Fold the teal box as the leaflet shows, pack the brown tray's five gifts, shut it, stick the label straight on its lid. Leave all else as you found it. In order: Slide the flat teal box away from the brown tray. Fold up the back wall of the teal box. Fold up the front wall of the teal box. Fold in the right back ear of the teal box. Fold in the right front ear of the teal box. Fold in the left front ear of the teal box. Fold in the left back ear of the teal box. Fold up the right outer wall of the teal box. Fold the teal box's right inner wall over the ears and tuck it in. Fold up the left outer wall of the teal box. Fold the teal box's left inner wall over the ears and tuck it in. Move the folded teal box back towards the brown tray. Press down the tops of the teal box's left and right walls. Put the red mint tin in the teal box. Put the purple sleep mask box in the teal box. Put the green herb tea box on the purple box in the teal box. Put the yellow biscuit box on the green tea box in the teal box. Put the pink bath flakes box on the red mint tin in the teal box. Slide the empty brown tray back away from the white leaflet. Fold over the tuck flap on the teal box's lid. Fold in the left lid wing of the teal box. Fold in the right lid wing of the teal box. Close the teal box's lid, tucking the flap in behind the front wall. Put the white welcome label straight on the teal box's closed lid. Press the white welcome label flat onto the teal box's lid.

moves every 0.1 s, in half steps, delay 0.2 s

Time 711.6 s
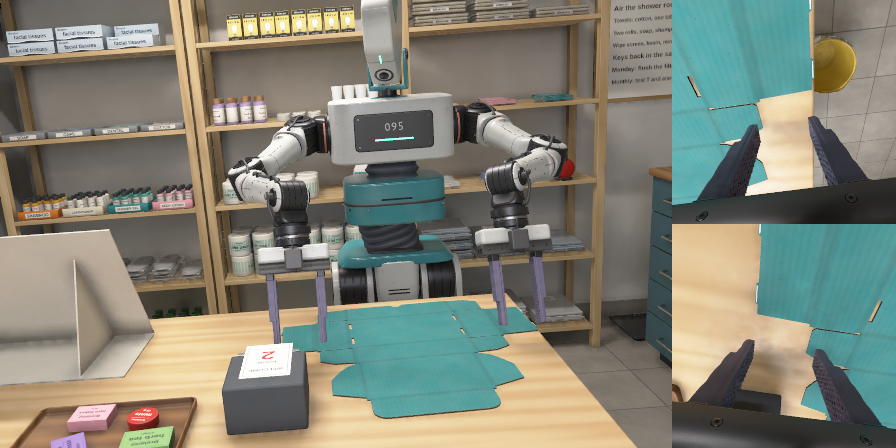C513 R474618508501594466600500505050e446554601 L576617513502594466600500505040e615553600

R500522500500500500469 L500522502
R500514498 L500514500
hold
hold
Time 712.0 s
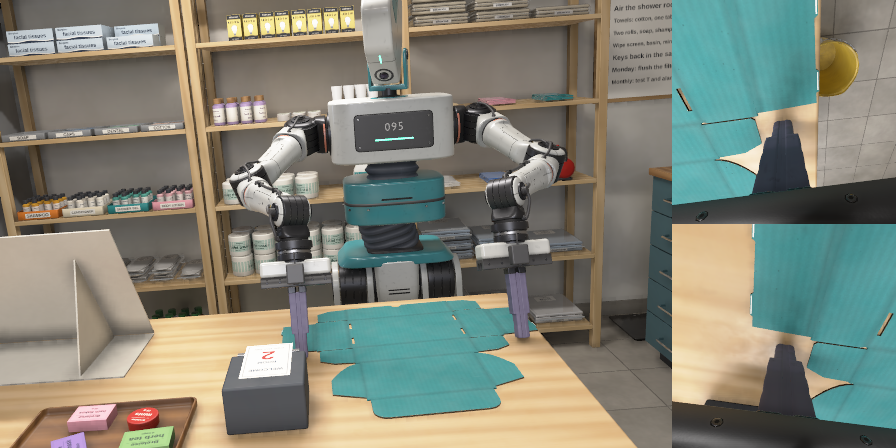C513 R475621509501594466600500505000e446556602 L576621514502594466600500505000e614555601

R498504517 L499504515500500500500
R497502533 L499502531
R498502546 L499502541
R502502551e454502525 L502502543
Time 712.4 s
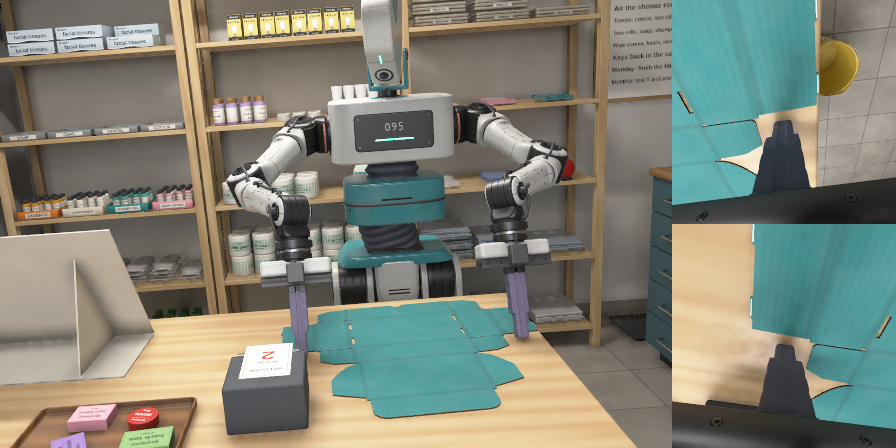C513 R474621512501594465600500505000e442557603 L576621516502594465600500505000e618556602

R505502558 L505502548
R507502564502502500500 L506502554502502500500e544502521
R506502570 L508502562502504500500e549500524
R507502572502502500500 L510502568e547502526
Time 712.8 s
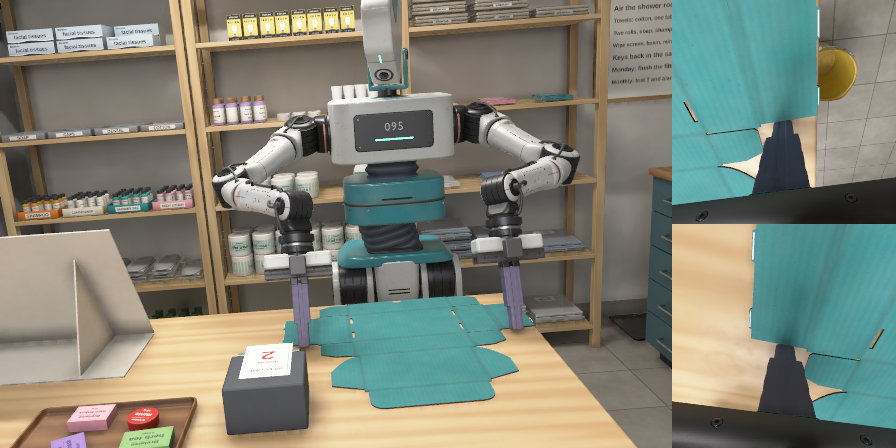C513 R475621522501594465600501505000e434557608 L577621525502594465600500505000e624557605

R507502572502502500500 L508502568502502500500e543502527
R506502570502502500500 L507502566502502500500
R505502565502502500500 L506502560502502500500
R507502556 L506502554502502501500
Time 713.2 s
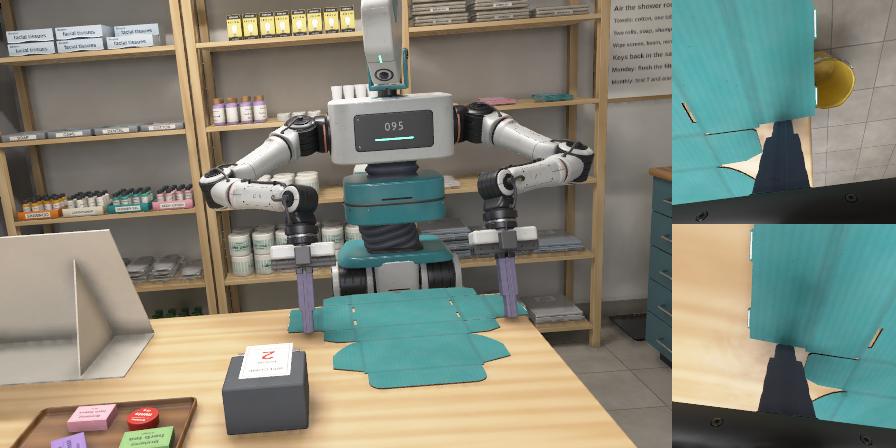C513 R477621540500594465600500503000e423559617 L579621542501594465600500503000e637558612

R506502544502502500500 L506502542
R504502534 L505502532502502500500
R502502516 L502502516
R501502506
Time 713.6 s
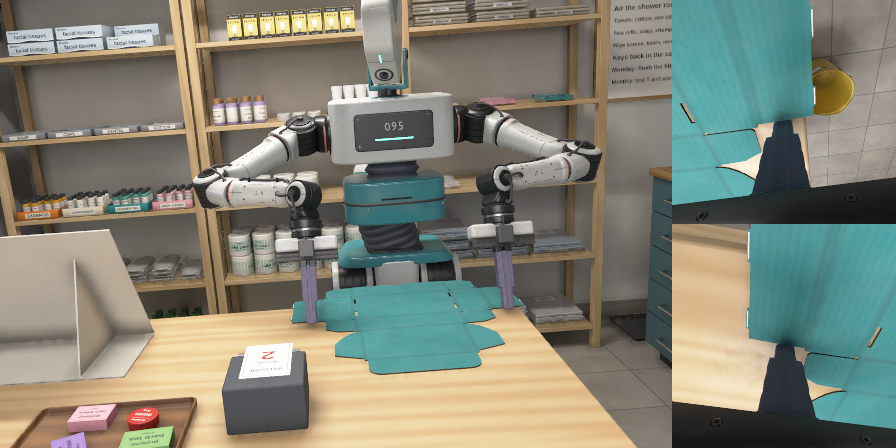C513 R478621550500594465600500501000e419559621 L580621551500594465600500501000e642558617

hold
hold
R498478490503504495500 L497480497497504497500
R496458482506510490500 L496462493492510494500
R497464478509516486500 L496464493483516490500
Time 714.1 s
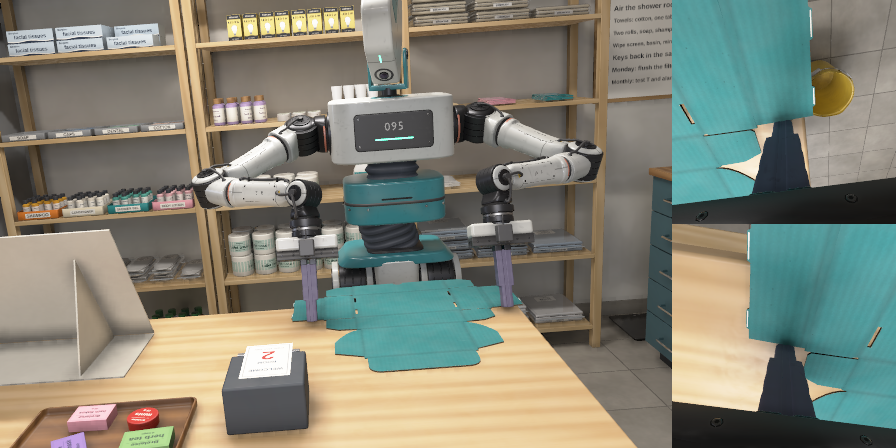C513 R478621551501594466600500501000e419559621 L580621552501594466600500501000e642558617

R502484481514520480500 L500482500478520487500
R502494483515524478500 L501492504476524485500
R500498484513526476500 L501494504476524483500
R503502485513524476500 L499496506476524483500
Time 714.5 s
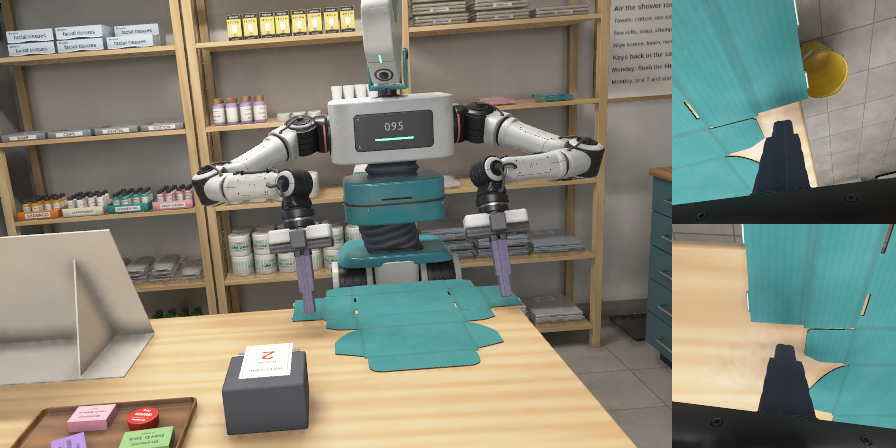C513 R477615546509596473598487487000e421557619 L579615552503588453599490488000e645556618

R503502485513524476500 L500498508476524485500
R503500485513524476500 L500498508476524485500e516498517
R503502485513524478500 L499496506476524485500
R503502485513526478500e505500495 L497496507476524485500
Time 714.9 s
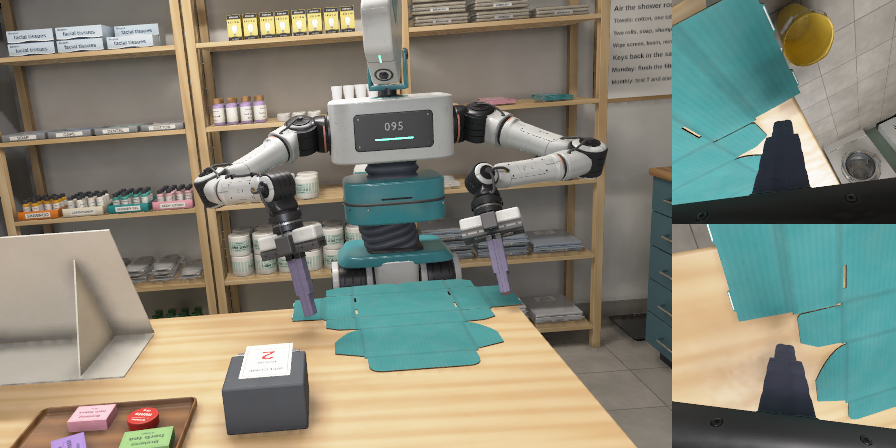C513 R478615543522596481590473466000e422559618 L579614553503577437593474473000e648557622

R503502485513524476500 L498498509477524483500
R500500484513524476500 L498498509477524483500
R502500483513524476500 L498496511476524485500
R503500485513524478500 L496496511476524485500
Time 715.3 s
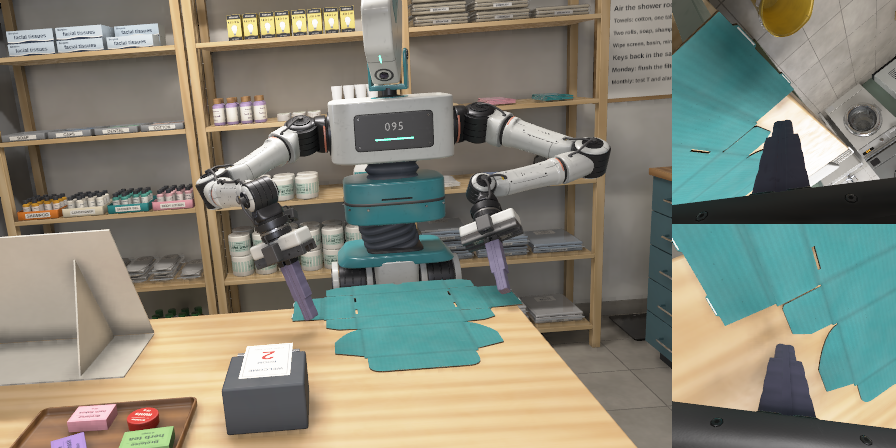C513 R478615540536592486576463447000e423560617 L579613555499564423582457463000e652558627

R503500485513524478500 L496496511476524485500
R502500483513526476500 L495496513476524485500
R502500481515526476500 L493496516476524483500
R502500481515524478500 L494498518476524483500
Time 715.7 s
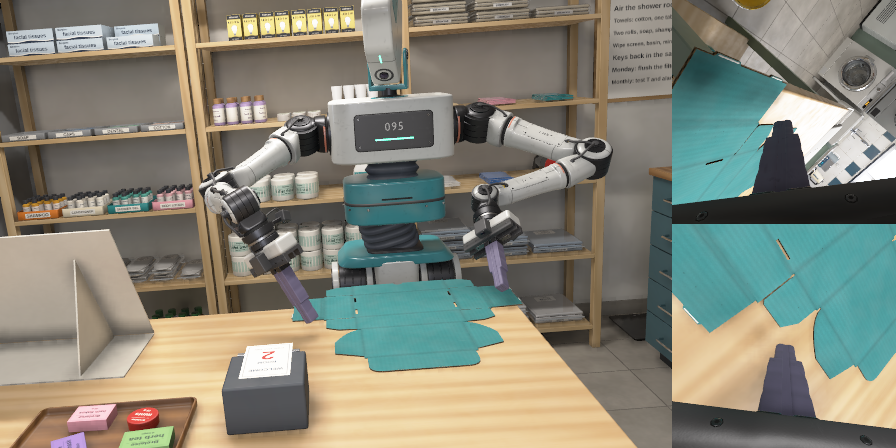C513 R479615536549586487557457430000e425562617 L578612557490550414569441458000e656560633

R502500483513524478500 L494498518476524485500
R502498483513524476500 L492496520476524485500
R502498481513524476500 L491496525476524485514
R501500479513526478500 L488498529476524485507e511498522
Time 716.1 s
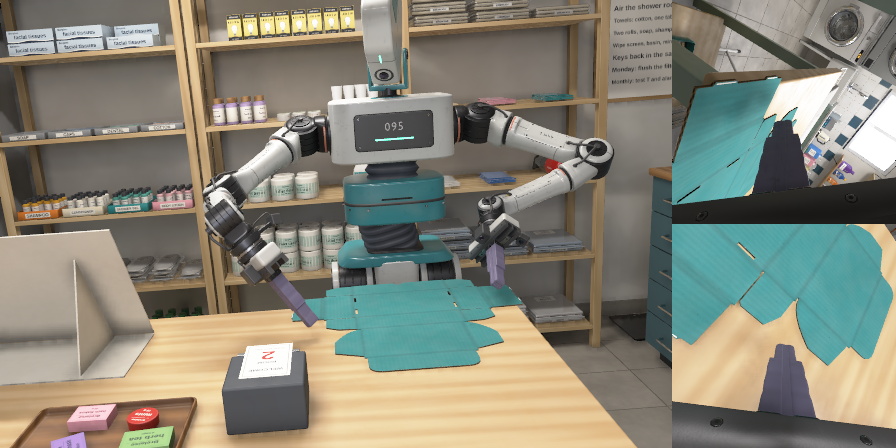C513 R479615532561578487534458416000e428564616 L577612562479535409552425459000e659560639

R502500481513526478500 L487498534476524485509e511496520
R500498482513524476500 L482498545476524483500e511500522
R499498480513524476500 L477500559476524483500e509504522
R501498479513524478500 L473498568476526485500e505506521
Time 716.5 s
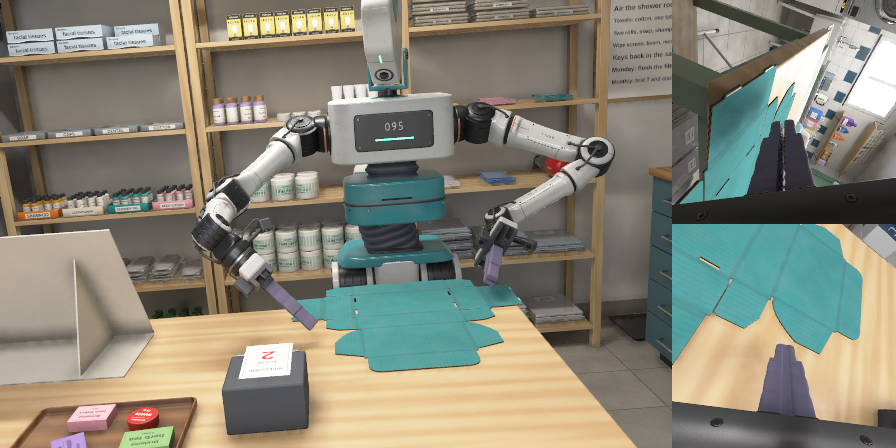C513 R480615528571568482510464407000e430567615 L574611569465521409535413466014e662560645

R501498479513524478500 L470500575476526485511e502508518
R501500479513526476500 L469502579474524485500
R503504479513524478500 L469502581474524485505
R514514482509516486500 L468502581476526485500
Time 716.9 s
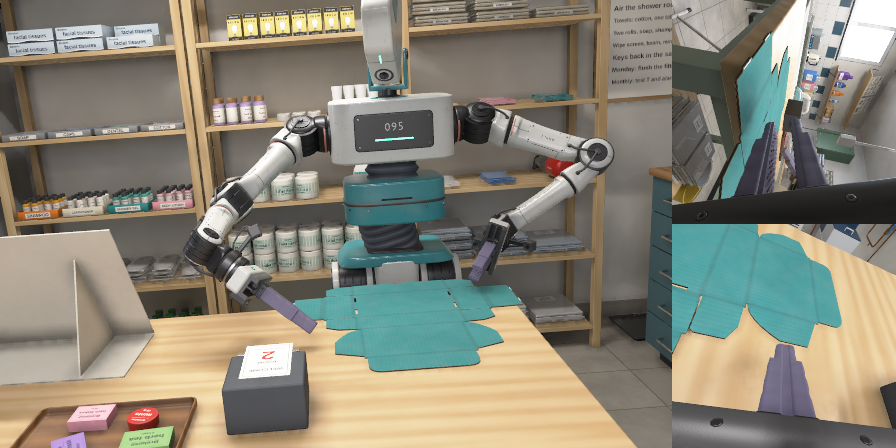C513 R480614524578558475490473404000e431569615 L569611583452512413520405476019e663561648

R523522484504510491500 L469504577476524485504
R517518492 L467522561480522486500
L462538538483518490500
L456546498490510494500e465544463
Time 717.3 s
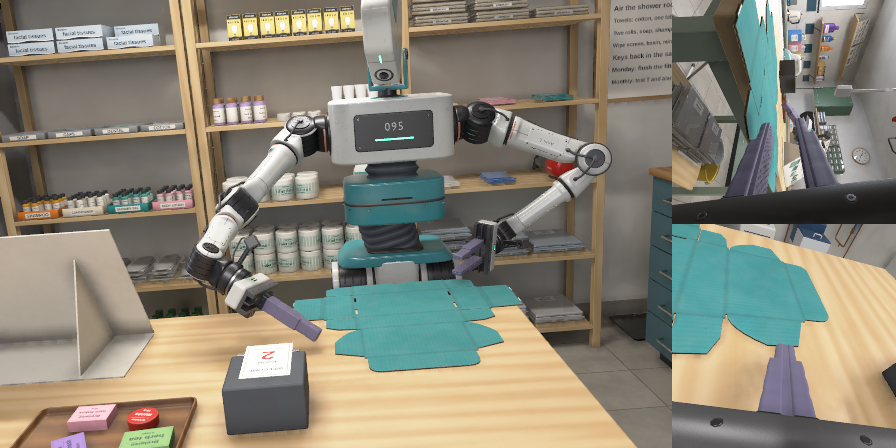C513 R483617520581550469474483405000e434572615 L562612601438502422506400493028e663564651

L452542462e457544455
L445524441e459534454
L442508437502500500503
L442500437
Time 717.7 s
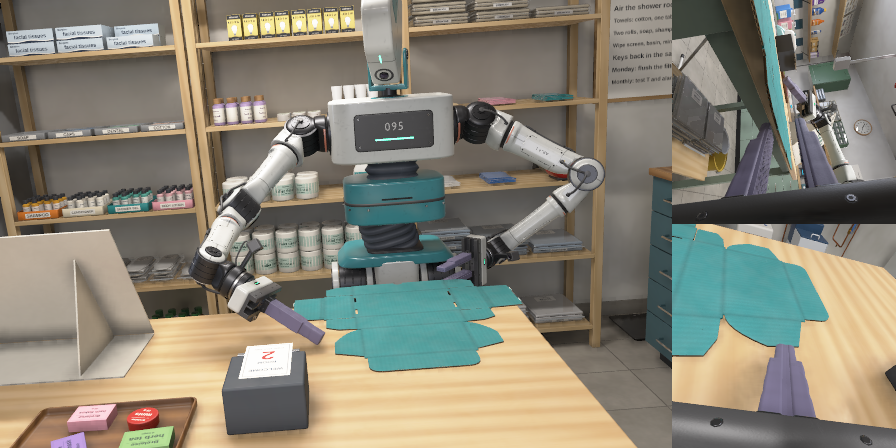C513 R483618519581550468474483405000e435572615 L551622600431499427500400500028e653575642

L445500439500500500492
L453500447
L462500462
L479500480
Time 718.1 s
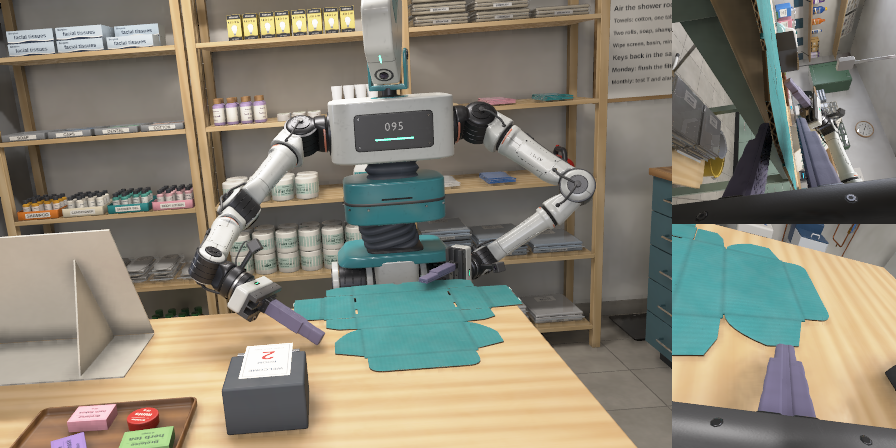C513 R483618519581550468474482405000e435572615 L538622586431499427501400501031e645580634

L494500493
hold
L500500500502500500480
hold
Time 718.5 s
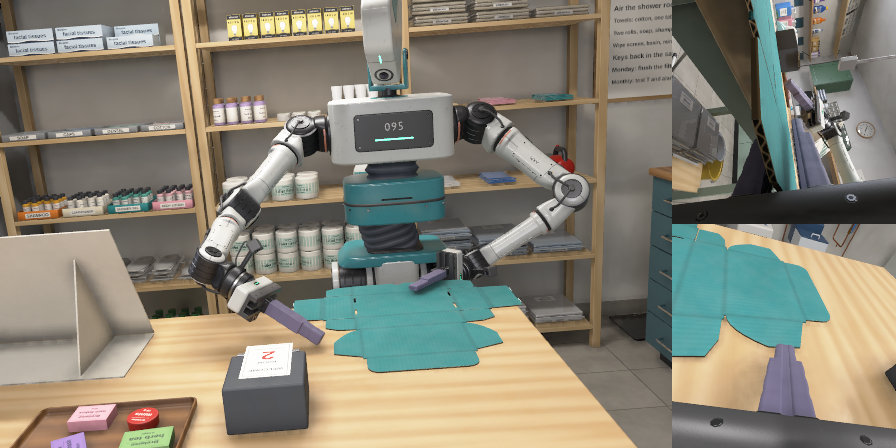C513 R483618519581550468474482405000e435572615 L534622582431499427501400500020e643580633

hold
hold
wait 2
L502472500e509484496
L502442500e519472495
